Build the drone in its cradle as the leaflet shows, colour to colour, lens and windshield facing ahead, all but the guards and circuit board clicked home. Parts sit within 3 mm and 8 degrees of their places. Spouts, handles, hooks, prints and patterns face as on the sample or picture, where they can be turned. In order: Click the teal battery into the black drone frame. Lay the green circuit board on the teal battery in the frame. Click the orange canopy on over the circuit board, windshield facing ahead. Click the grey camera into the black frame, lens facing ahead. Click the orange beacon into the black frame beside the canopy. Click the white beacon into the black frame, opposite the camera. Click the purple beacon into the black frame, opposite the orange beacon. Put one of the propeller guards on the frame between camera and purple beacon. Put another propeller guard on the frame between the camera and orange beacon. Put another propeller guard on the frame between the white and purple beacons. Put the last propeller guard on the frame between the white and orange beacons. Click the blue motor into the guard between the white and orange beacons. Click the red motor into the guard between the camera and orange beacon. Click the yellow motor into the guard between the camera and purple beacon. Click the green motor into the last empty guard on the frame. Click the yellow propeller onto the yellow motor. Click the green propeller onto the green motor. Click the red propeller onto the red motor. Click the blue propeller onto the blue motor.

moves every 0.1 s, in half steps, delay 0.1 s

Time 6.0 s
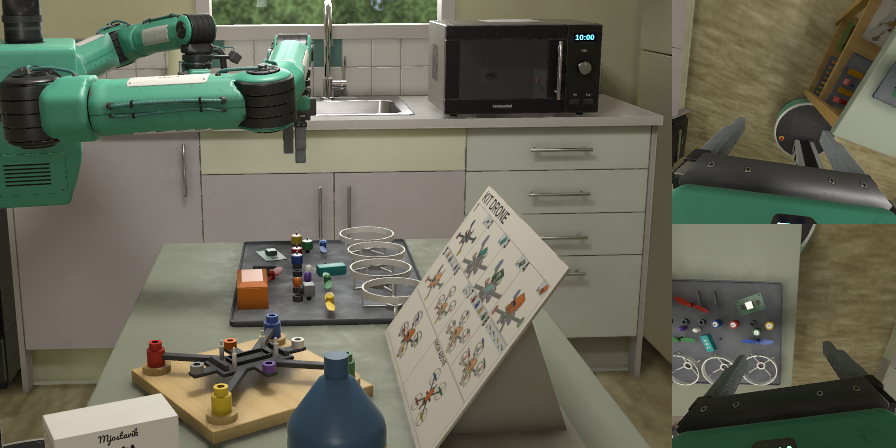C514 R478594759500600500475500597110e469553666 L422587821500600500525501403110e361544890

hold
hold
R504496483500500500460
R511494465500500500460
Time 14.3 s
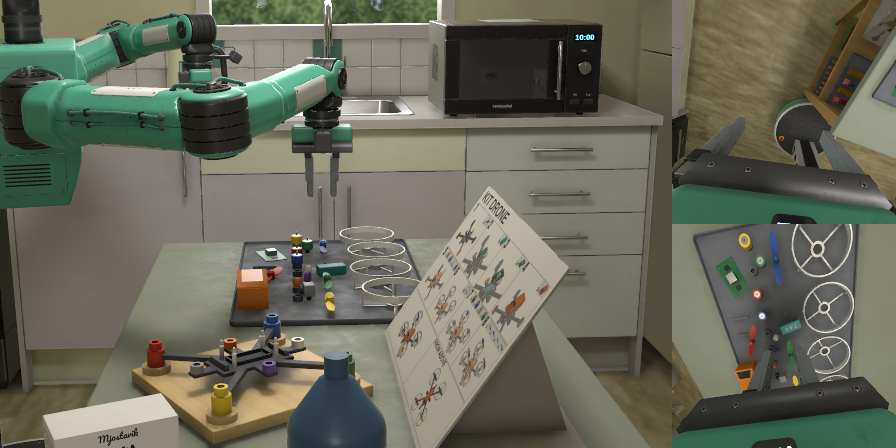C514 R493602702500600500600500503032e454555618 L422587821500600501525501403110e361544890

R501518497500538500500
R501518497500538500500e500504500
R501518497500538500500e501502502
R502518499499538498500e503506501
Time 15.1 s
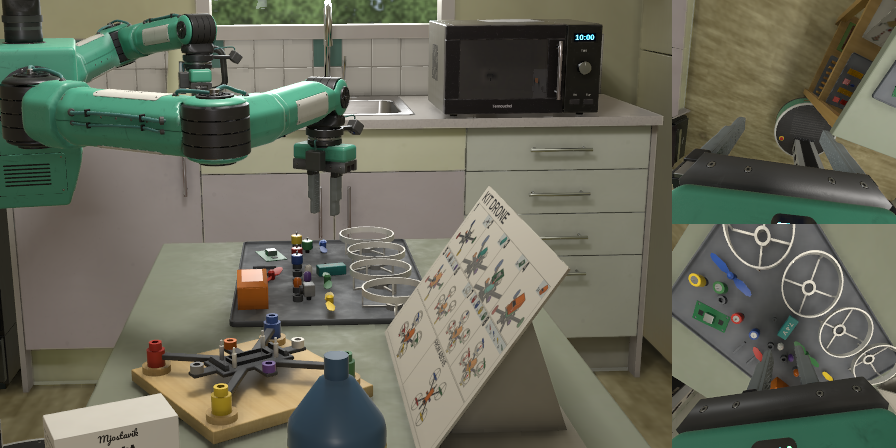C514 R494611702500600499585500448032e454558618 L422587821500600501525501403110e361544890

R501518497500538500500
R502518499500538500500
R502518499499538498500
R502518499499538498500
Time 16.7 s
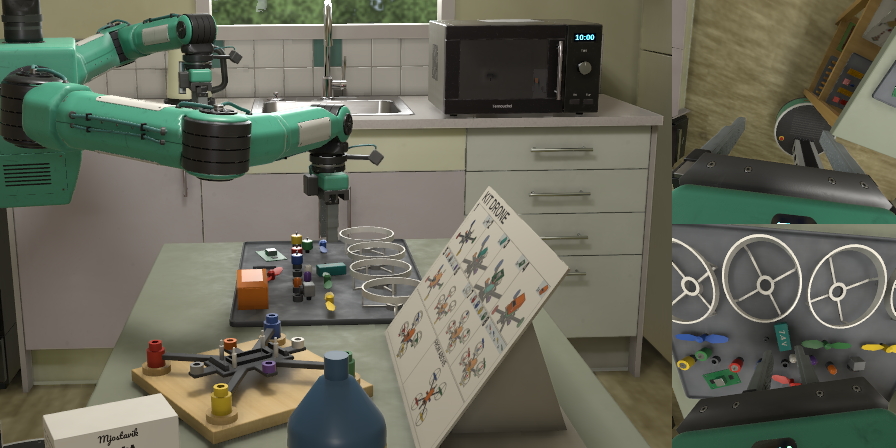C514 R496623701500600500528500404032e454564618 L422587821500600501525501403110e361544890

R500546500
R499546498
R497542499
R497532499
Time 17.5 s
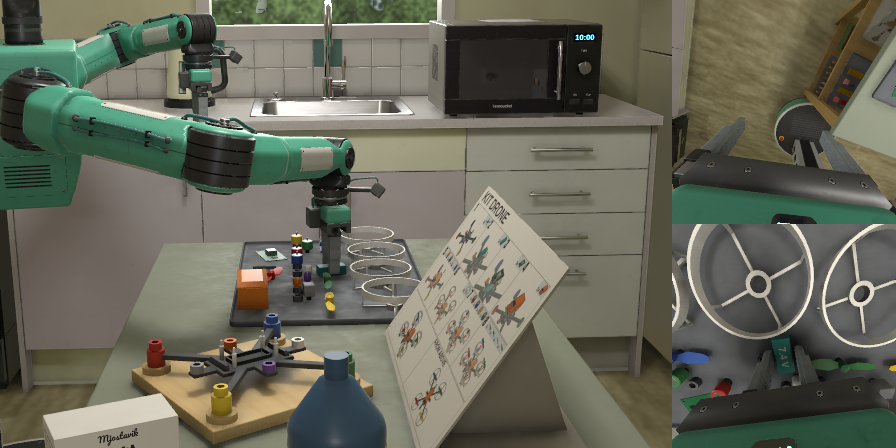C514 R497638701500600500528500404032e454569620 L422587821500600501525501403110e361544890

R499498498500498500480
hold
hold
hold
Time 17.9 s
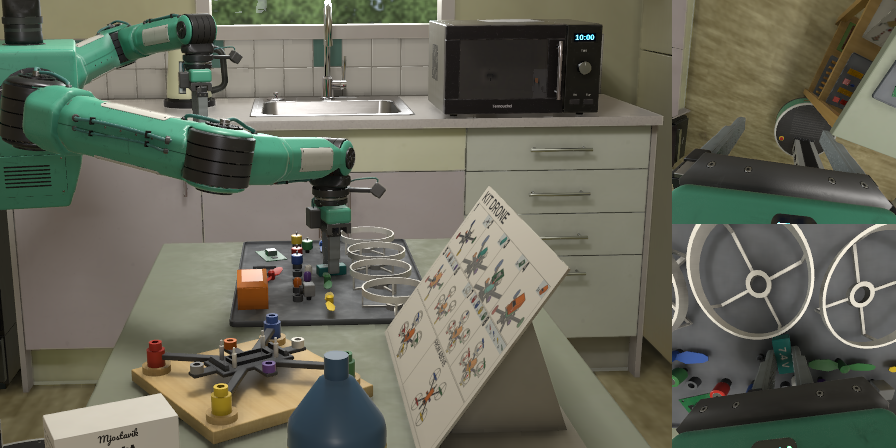C514 R497638701500600500529500404022e454569619 L422587821500600501525501403110e361544890

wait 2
R497480499
R497462499
R499442498
R498430497
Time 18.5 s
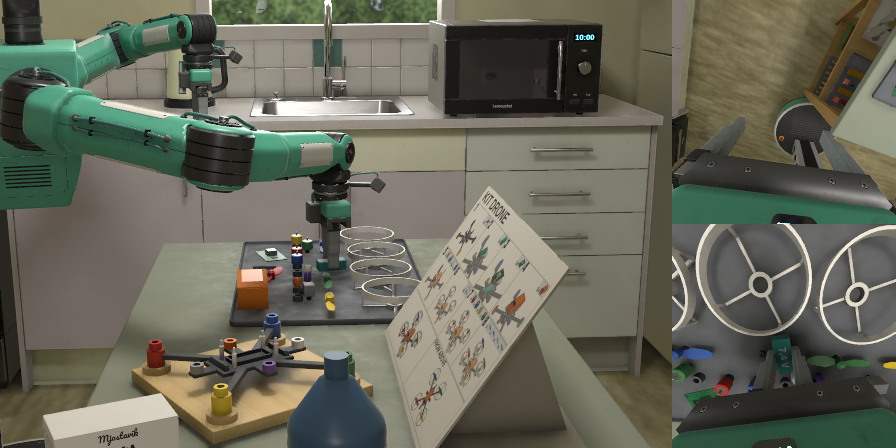C514 R497634701500600500529500404022e454568619 L422587821500600501525501403110e361544890

R493426478501498502500
R490432454501496502500
R483452425500494500500
R479472407500494500500
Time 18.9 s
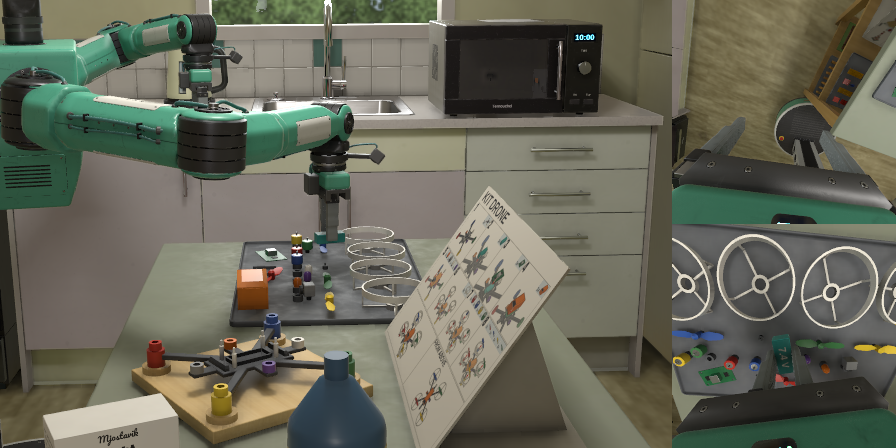C514 R496620697500600500531500405022e451562614 L422587821500600501525501403110e361544890

R475486397500494500500e439488430
R477490396500492500500e435486432
R477492396500492500500
R478494398500494500500
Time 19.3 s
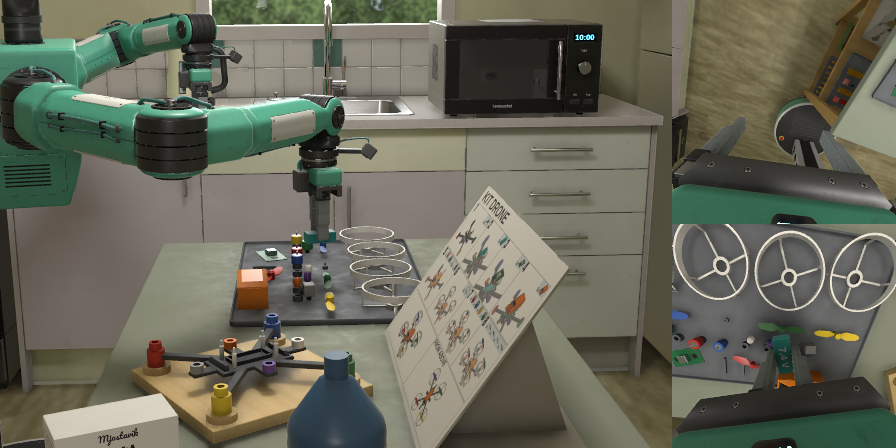C514 R492616675501600500536500407022e438559599 L422587821500600501525501403110e361544890

R477492396498494501500
R475494397498492501500
R475494397500492500500
R475496397500494500500e426492462
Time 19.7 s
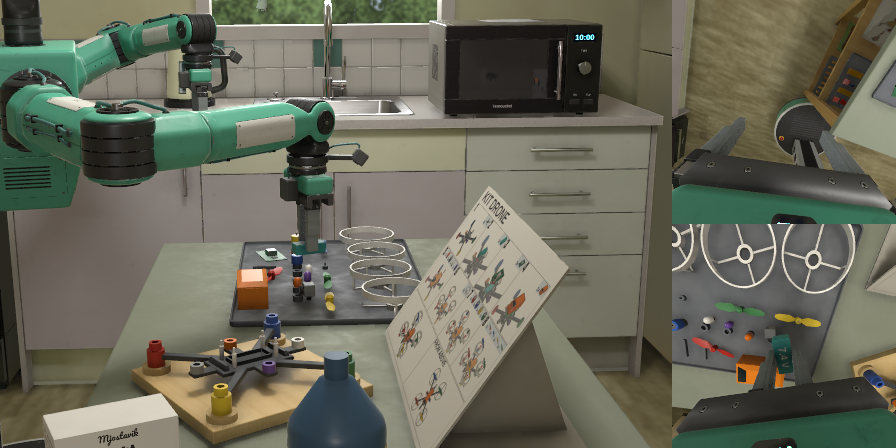C514 R487615653500600500541500409022e421559586 L422587821500600501525501403110e361544890

R475496397500494500500
R478496398500492500500
R477496396500492500500
R477496396498494501500
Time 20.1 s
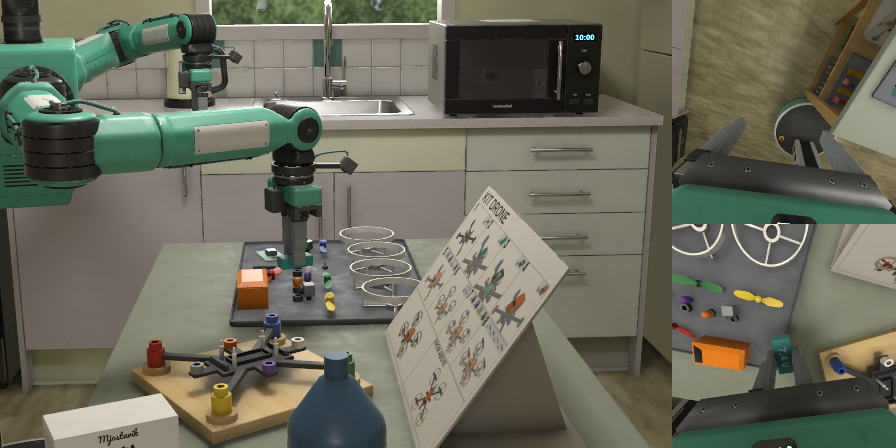C514 R483614633500600500545500411022e405558578 L422587821500600501525501403110e361544890

R476496399498494501500
R476496399500492500500
R476494399499492498500
R475494397499494498500
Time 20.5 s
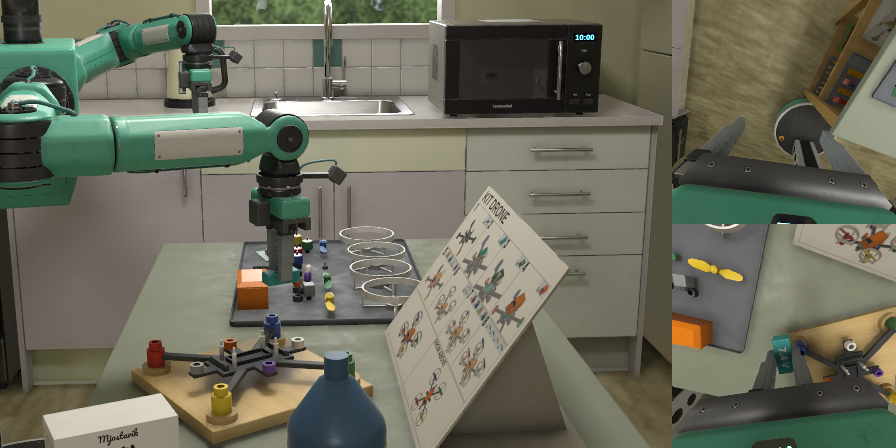C514 R478614608500600501550501414022e391557574 L422587821500600501525501403110e361544890

R475494397500494500500
R476494399500492500500e465502494
R476500399498492501500e468506494
R475508402497494499500e475504497
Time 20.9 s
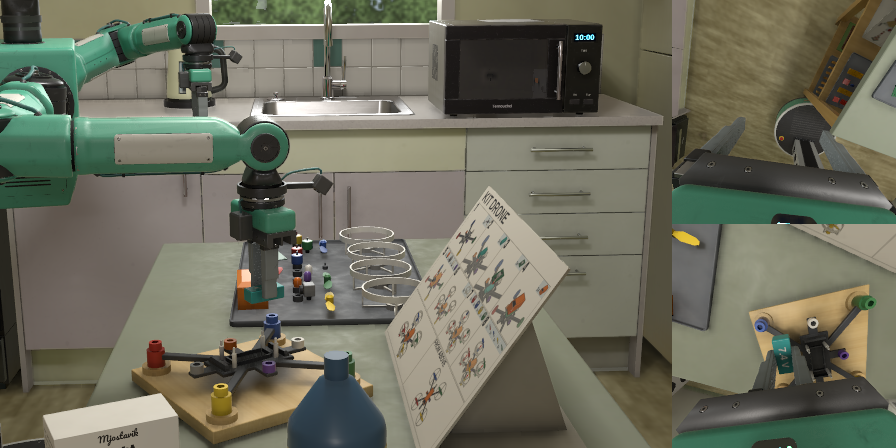C514 R473613586500600501555501417022e380556572 L422587821500600501525501403110e361544890

R481526422499494498500
R487542446
R493542474498498501500
R496532493
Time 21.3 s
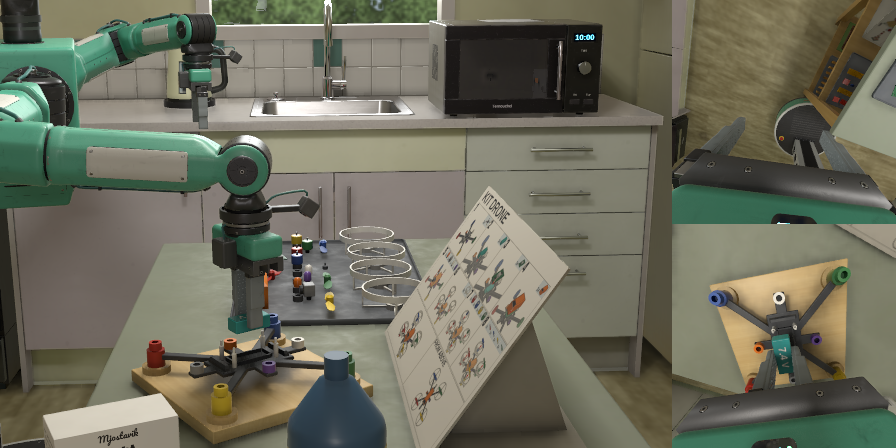C514 R470619568500600501559500419022e376556572 L422586821500600501525501403110e361544890

R498514504
R498502504
hold
hold
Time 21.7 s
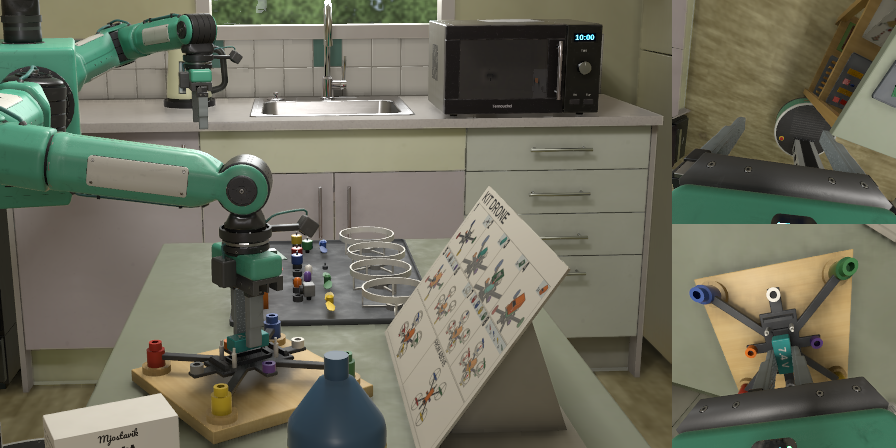C514 R469624567500600500559500419022e377556572 L422587821500600501525501403110e361544890

hold
hold
R498496504
hold
hold
R498496501
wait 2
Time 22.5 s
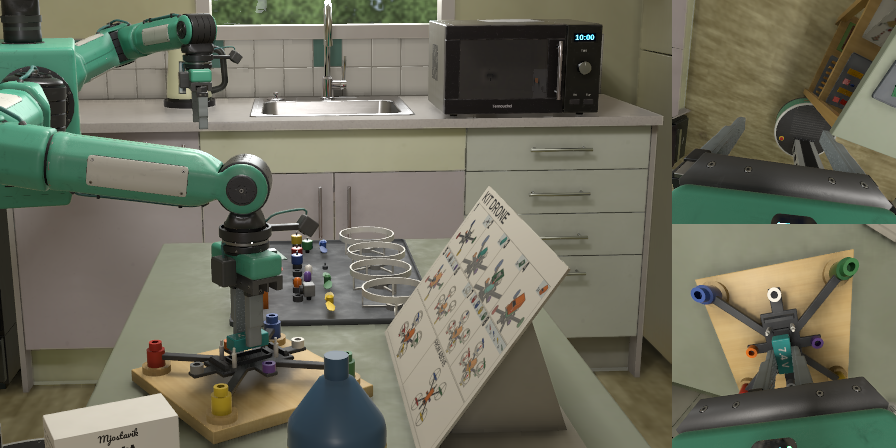C514 R469623568500600500559500419022e377556572 L422587821500600501525501403110e361544890

R499504503
R499510503500502500500
R498514501
R498514501
R498508501
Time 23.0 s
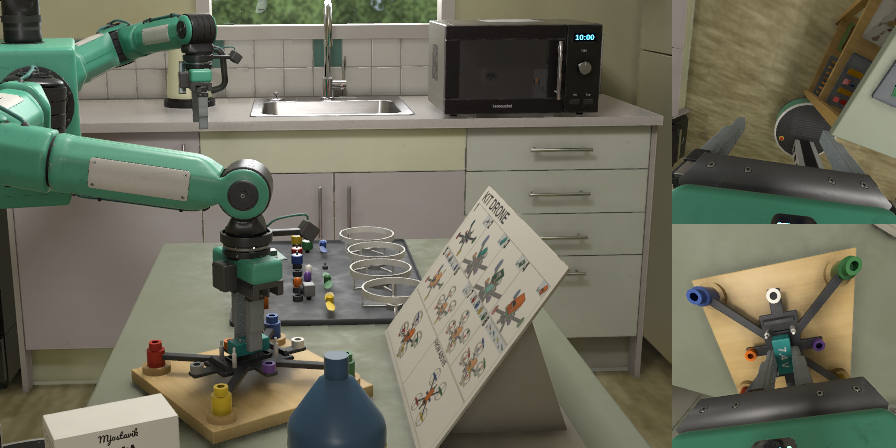C514 R469626568499600500558500419022e377556572 L422587821500600501525501403110e361544890

hold
hold
R497508502
R497518502
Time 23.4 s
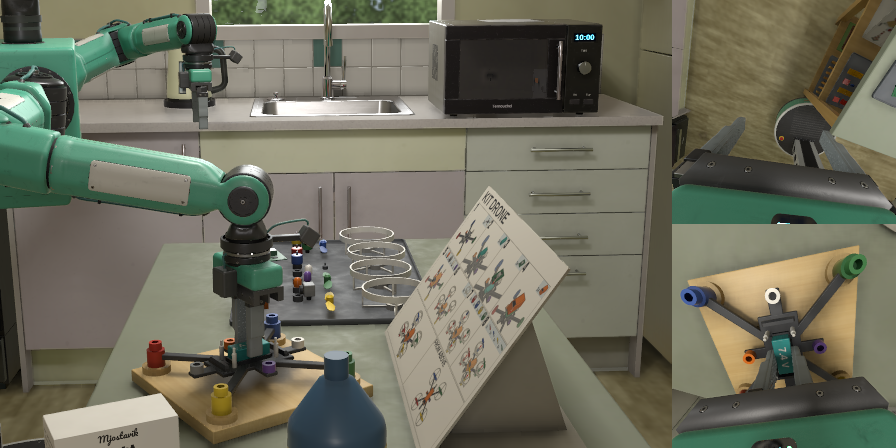C514 R470627568499600500558500419022e378556572 L422587821500600501525501403110e361544890

R498516501
hold
hold
hold
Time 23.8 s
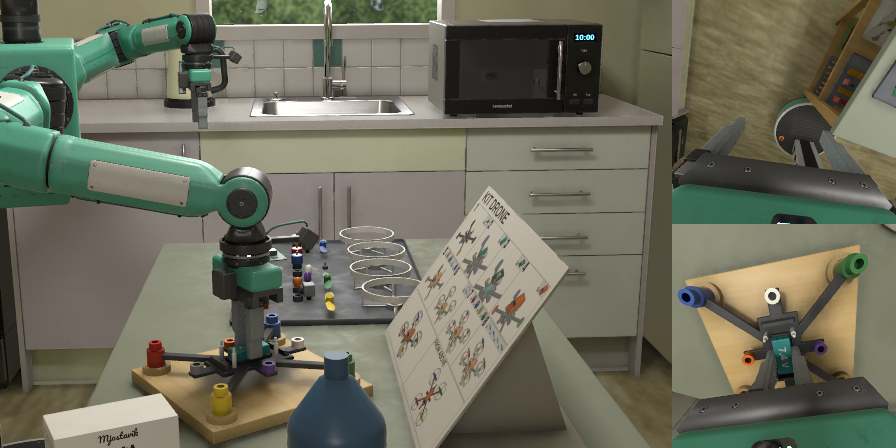C514 R470628568500600500558500419022e378556572 L422587821500600501525501403110e361544890

R498506501
R498498501500500500510
R498496501
hold
hold
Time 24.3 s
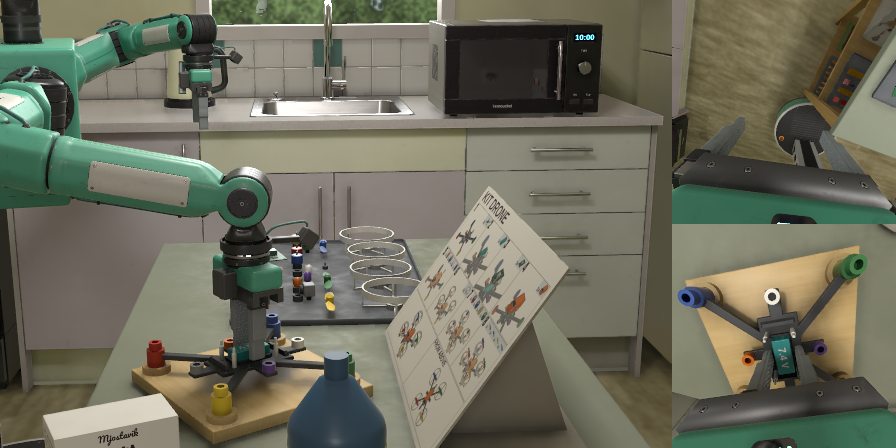C514 R470628568500600499558499419032e378556572 L422587821499600501525501403110e361544890

R497494502
R497488502
R498480501
R498472501
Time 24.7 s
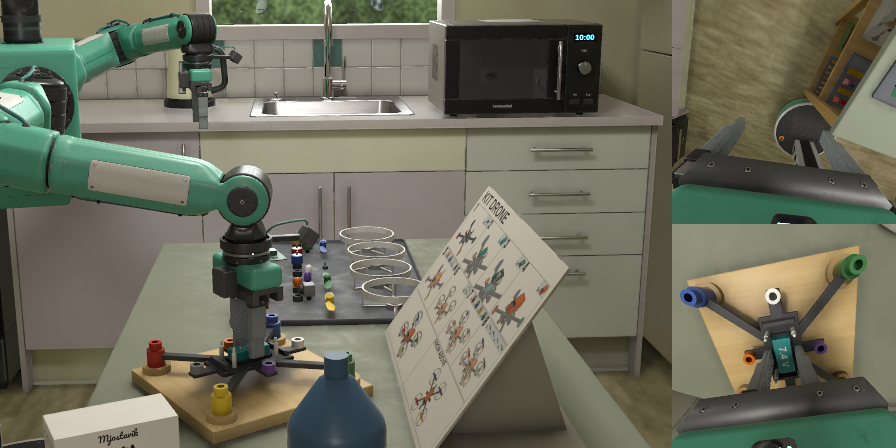C514 R470627568500600500558500419032e377556572 L422586821500600501525501403110e361544890

R499464506500500500504
R497452525500502500500e499506498
R497446552e497508499
R497460578500504500500
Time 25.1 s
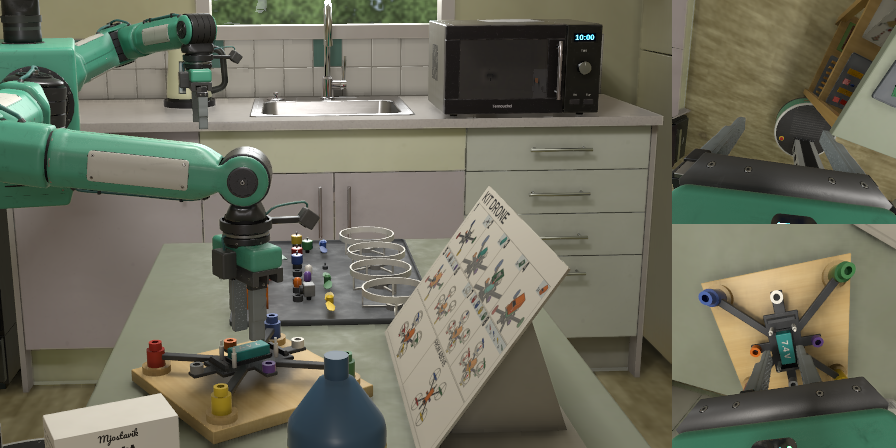C514 R470620570500600500558500418036e376556572 L422586821500600501525501403110e361544890

R496482598
R498496608501504502500
R498502608502506499500
R498504608502506499500
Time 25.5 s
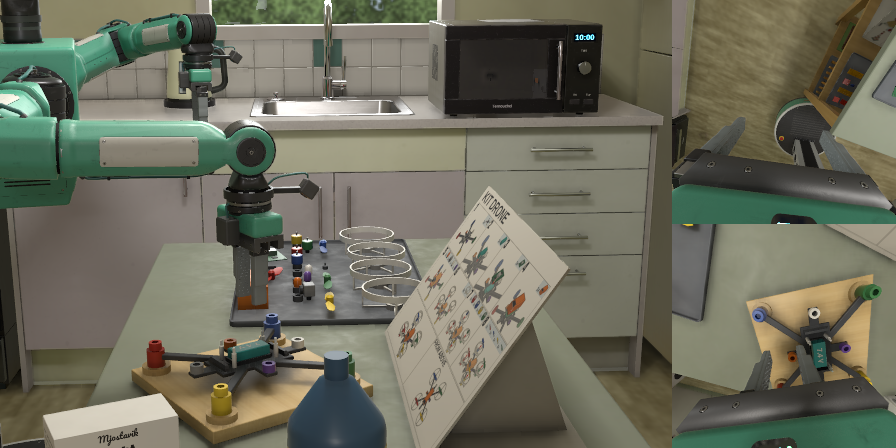C514 R469614589500600499555500417036e377556572 L422587821500600501525501403110e361544890

R495502608
R497500606500504500500
R497500606500506500500
R498502608
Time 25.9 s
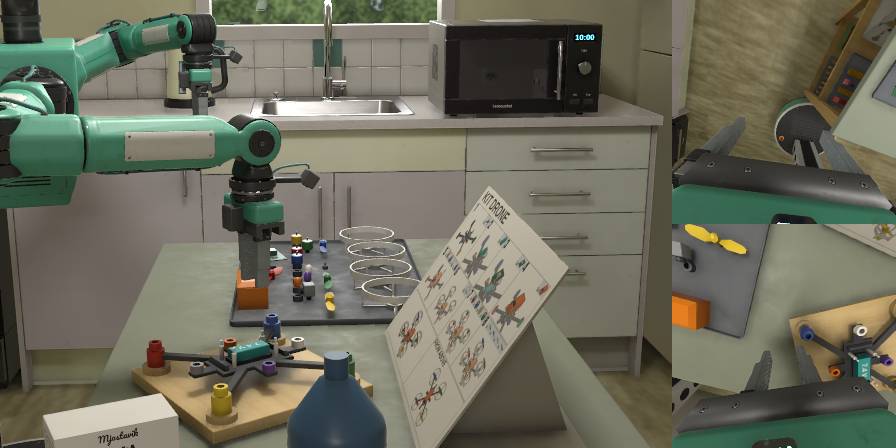C514 R469615612500600499552499415036e384556573 L422587821500600501525501403110e361544890

R498500608503504501500
R497500606503504501500
R497500606500504500500
R497498606500504500500
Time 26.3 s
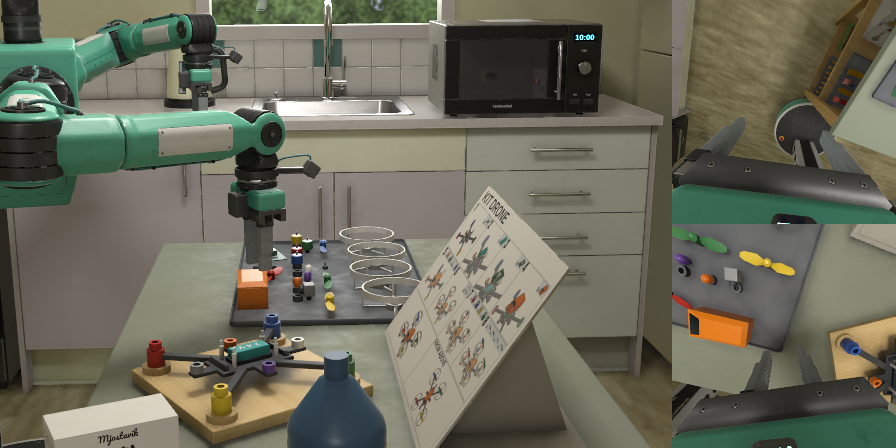C514 R468616633500600500550500413036e397557575 L422587821500600501525501403110e361544890

R497498606500506500500e583502533 Le502500499
R497498606
R498498605502504499500
R495502608502504499500
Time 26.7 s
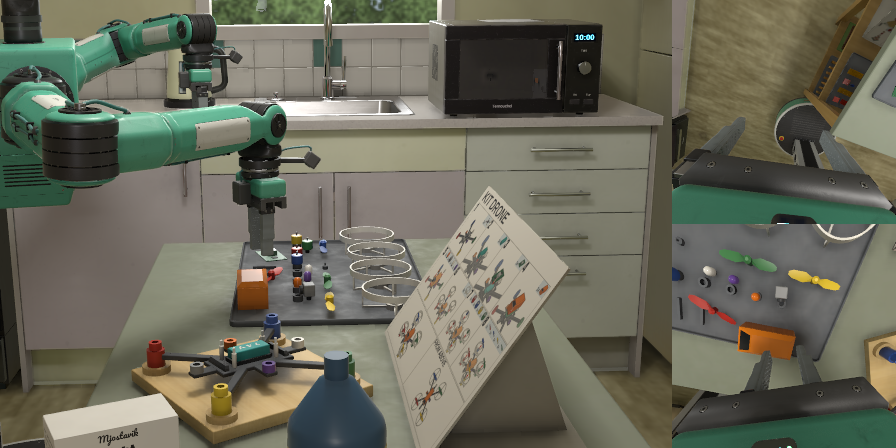C514 R468616659500600499546499411036e414558582 L422587821500600501525501403110e361544890

R497502606500504500500
R497504606500504500500
R497508606500506500500e589504576
R497510606e584502579
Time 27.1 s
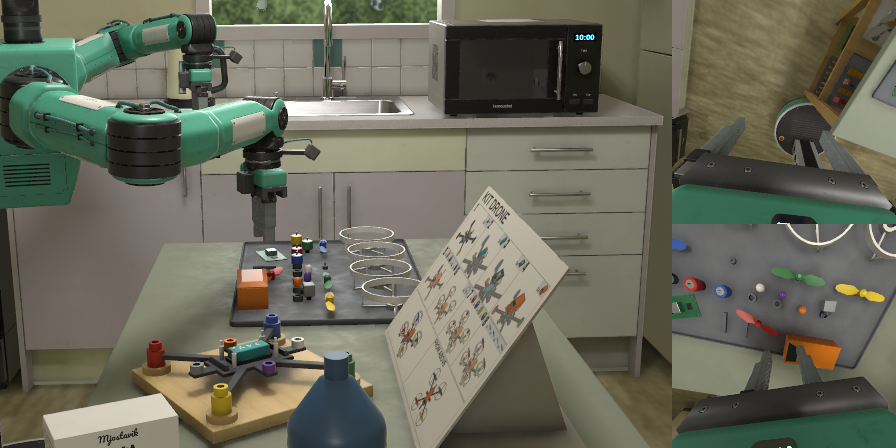C514 R467617682500600500543500410036e434560595 L422587821500600501525501403110e361544890

R498510605502504499500
R497514604502506499500
R497516604
R496516605500504500500
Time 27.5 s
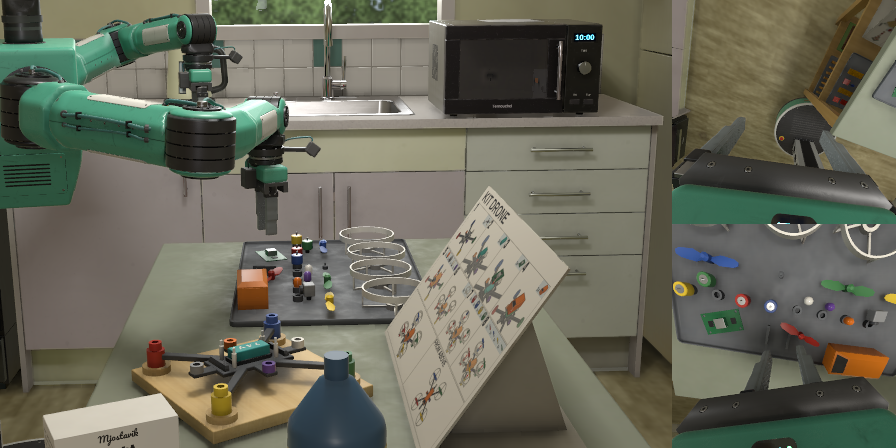C514 R467620705500600500540500408036e451562613 L422587821500600501525501403110e361544890

R496514602500504500500e552512597
R498514589502504499500e540506586
R497512573
R497508552502502499500
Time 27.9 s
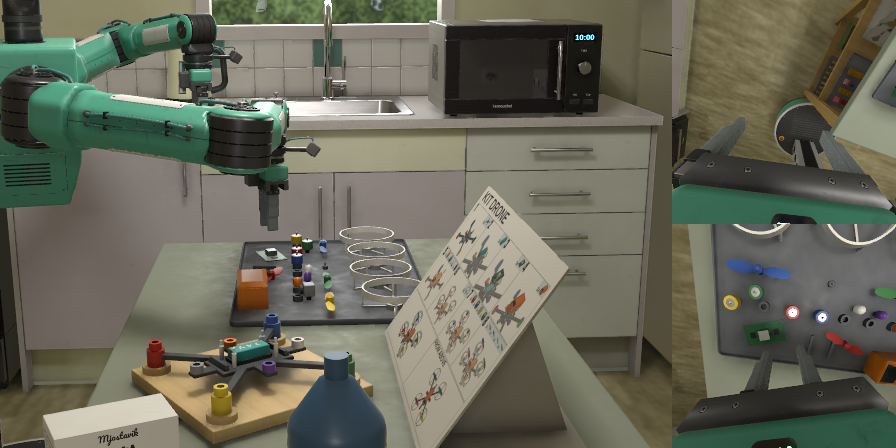C514 R466623724500600499537499407036e462564634 L422587821500600501525501403110e361544890

R497504533
R498502515
hold
hold
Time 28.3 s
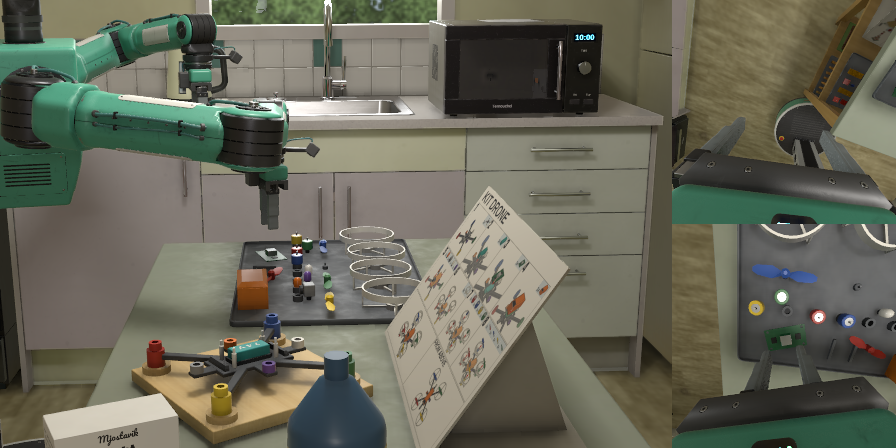C514 R466625735500600500536500407036e465566642 L422587821500600501525501403110e361544890

hold
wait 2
R500500496
R498500494
hold
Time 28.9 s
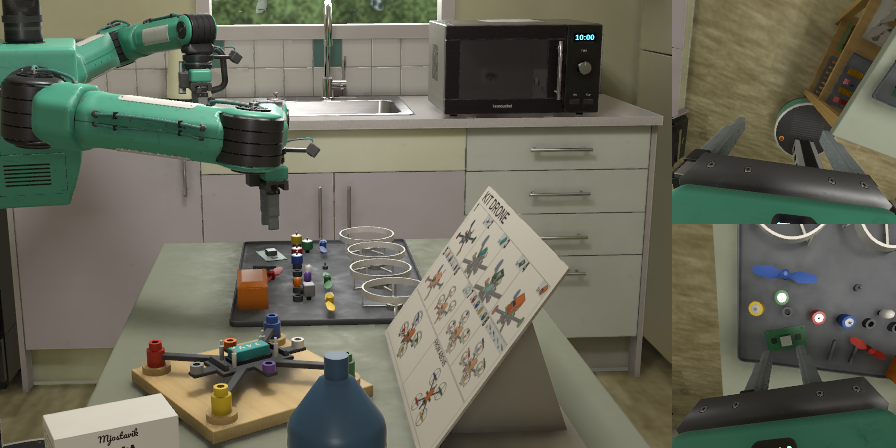C514 R466625735500600500536500407036e465566642 L422587821500600501525501403110e361544890

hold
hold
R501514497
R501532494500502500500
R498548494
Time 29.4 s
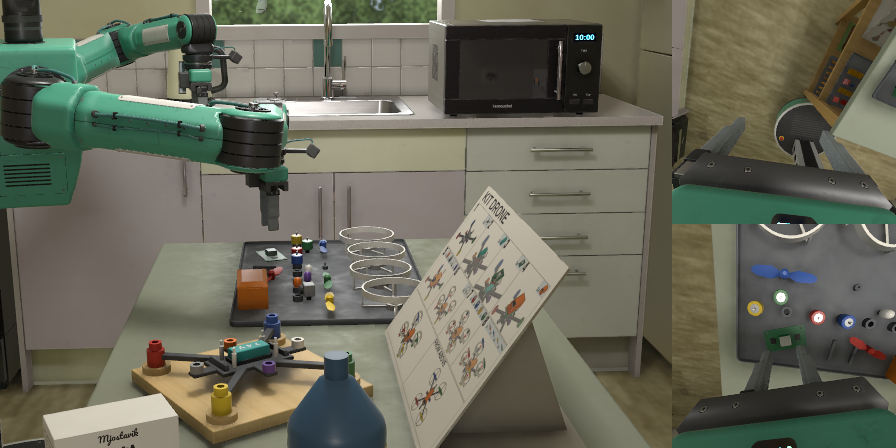C514 R466625735500600500536500407036e464566641 L422587821500600501525501403110e361544890

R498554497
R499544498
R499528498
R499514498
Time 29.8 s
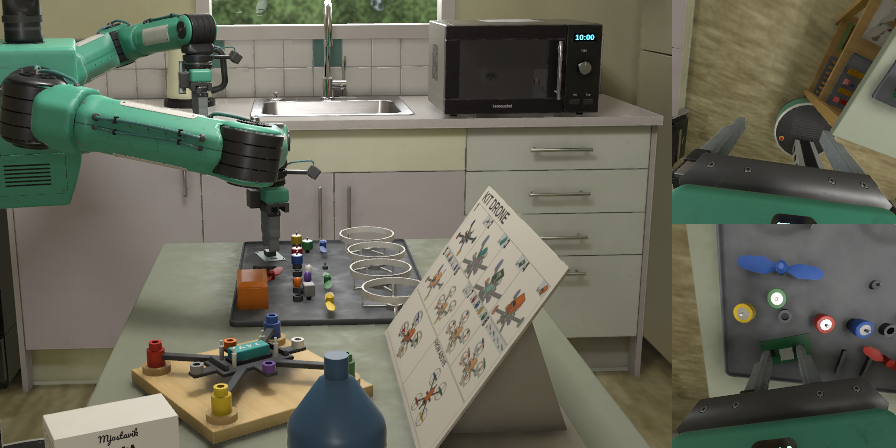C514 R466637734500600500535500406036e464572641 L422587821500600501525501403110e361544890

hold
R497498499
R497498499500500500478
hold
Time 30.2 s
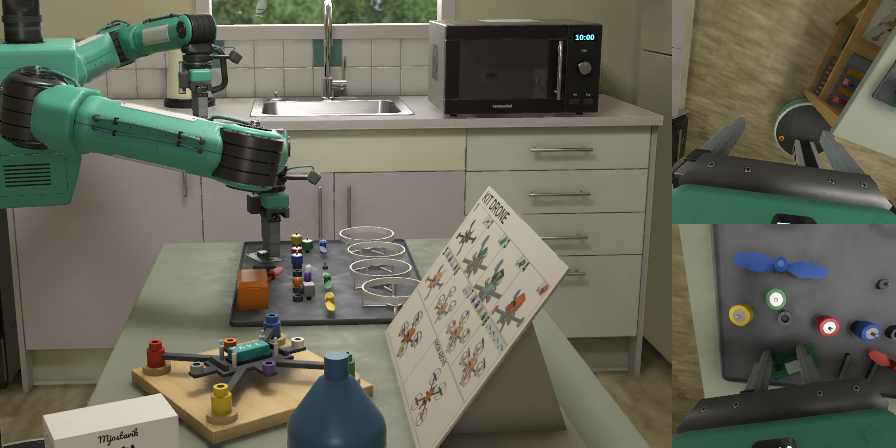C514 R466639734500600500535500406036e464573641 L422587821500600501525501403110e361544890

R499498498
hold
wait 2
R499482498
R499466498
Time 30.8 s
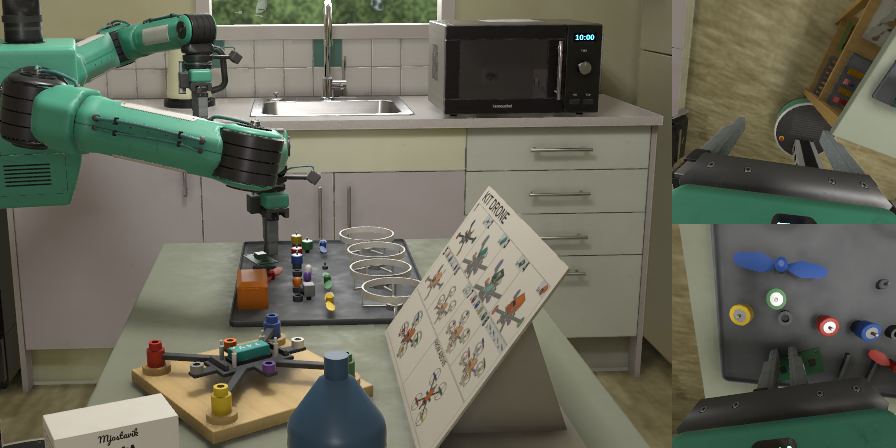C514 R466638734500600500535500406014e464573641 L422587821500600501525501403110e361544890

R499448498
R496438498500498500522
R486446485500492500500
R477464472500484500500
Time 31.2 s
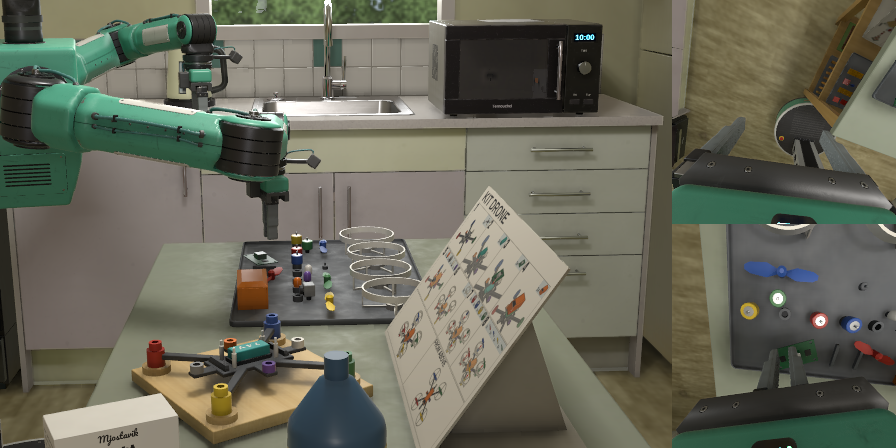C514 R466629734500600500536500407014e464568641 L422587821500600501525501403110e361544890

R475486468500484500500
R479500475500490500500
R489504486
hold
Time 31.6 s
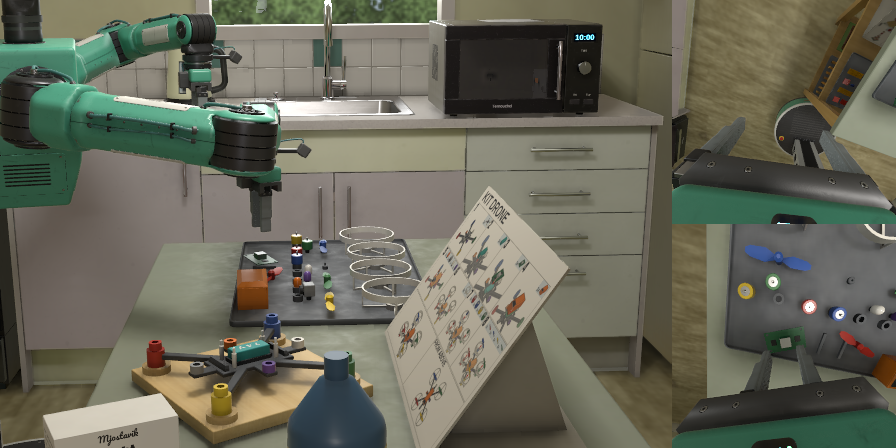C514 R462625728500600500545500411036e462566635 L422587821500600501525501403110e361544890

hold
R499514498e500504500
R498532497e499512503
R498548497e498522501
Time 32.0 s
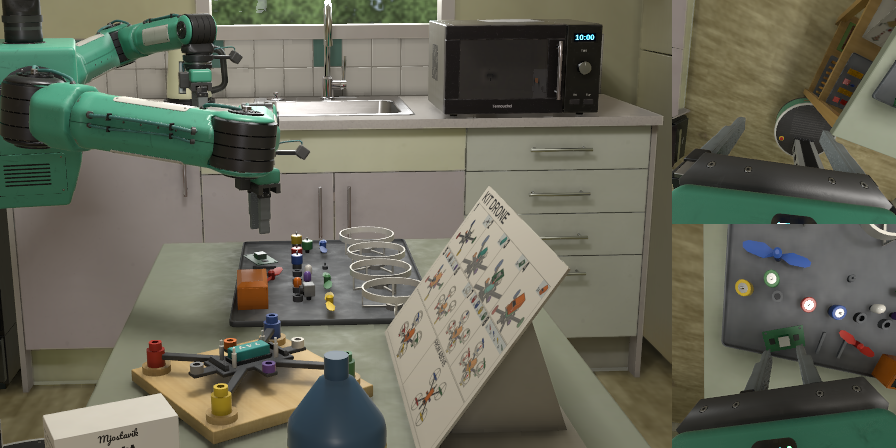C514 R461625728500600500545500411036e462566635 L422587821500600501525501403110e361544890

R499556498e498528504
R499546498
R497530499
R497514499
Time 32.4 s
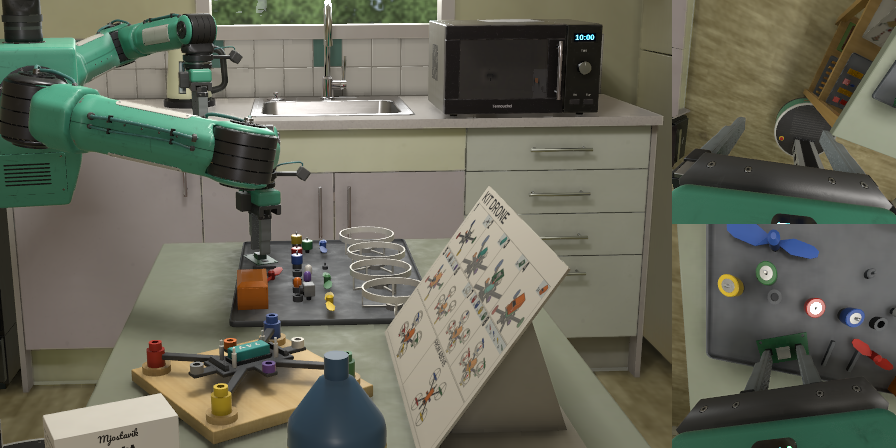C514 R461637728500600500545500411036e462571635 L422587821500600501525501403110e361543890

hold
hold
R499498498500500500478
hold
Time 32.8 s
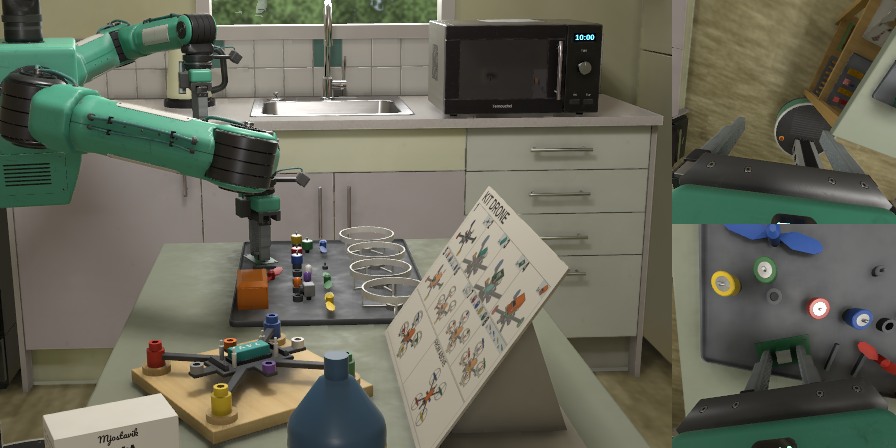C514 R461639728500600500545500411036e461572635 L422587821500600501525501403110e361544890

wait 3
R499498498500500500494
hold
hold
R497480499
R497462499
